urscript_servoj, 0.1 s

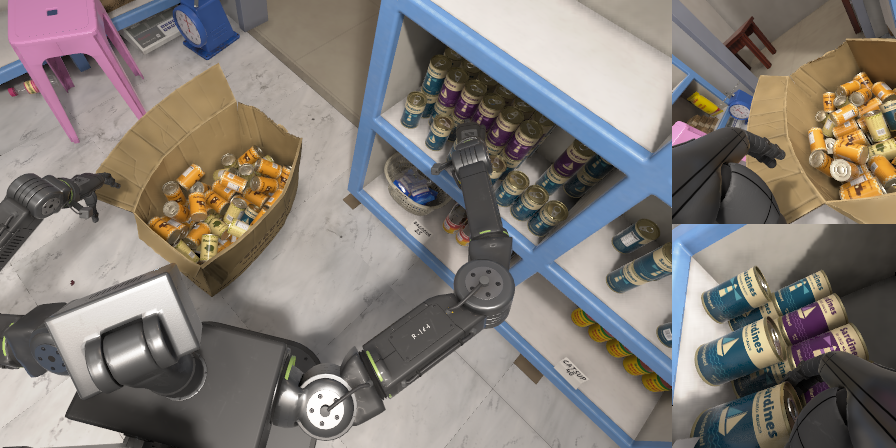R joints 110 49 -120 65 -106 29 -167, 727 -419 566, 38 -33 -87, 92 25 31, 64, tips 12 1 105, 20 77 105, 5 78 106, -8 33 55, -18 33 50. L joints -37 67 46 128 66 -71 22, 398 412 465, 0 0 -100, -100 0 0, 81, tips 13 11 103, 20 -89 104, 5 -89 105, -8 -33 56, -18 -32 51. Torso joints 201. Base. Camera 20 -187 1364, 46 4 -89, 22 -97 7
servoj([1.9197, 0.8577, -2.0925, 1.1266, -1.8476, 0.4987, -2.9215]) # right
rq_move(52) # right
set_thumb([0.012, 0.001, 0.105]) # right
set_index([0.020, 0.077, 0.105]) # right
set_middle([0.005, 0.078, 0.106]) # right
set_ring([-0.008, 0.033, 0.055]) # right
set_little([-0.018, 0.033, 0.050]) # right
servoj([-0.6531, 1.1773, 0.7949, 2.2339, 1.1491, -1.2349, 0.3830]) # left
rq_move(0) # left
set_thumb([0.013, 0.011, 0.103]) # left
set_index([0.020, -0.089, 0.104]) # left
set_middle([0.005, -0.089, 0.105]) # left
set_ring([-0.008, -0.033, 0.056]) # left
set_little([-0.018, -0.032, 0.051]) # left
set_torso([0.201])
set_base([0.000, 0.000, 0.0000])

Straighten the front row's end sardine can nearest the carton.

servoj([1.9230, 0.8576, -2.0917, 1.1279, -1.8464, 0.5025, -2.9227]) # right
rq_move(53) # right
set_middle([0.005, 0.077, 0.106]) # right
set_little([-0.017, 0.033, 0.050]) # right
set_thumb([0.013, 0.010, 0.103]) # left
set_ring([-0.009, -0.033, 0.056]) # left
set_base([0.000, 0.000, 0.0006])
